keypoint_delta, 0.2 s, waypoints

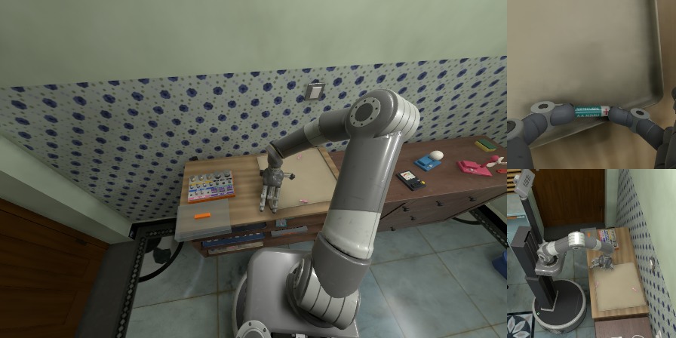R 92 785 468, -2 99 -12, -19 -13 -97, 41, tips 0 -33 158, 30 111 167, 0 31 160, -30 116 164. Base. Camera 1651, 0 78 63, 100 0 0

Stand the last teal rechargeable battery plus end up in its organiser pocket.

R522499492500497485493501518t500501500i500500500m500497498r500495504 B500500500
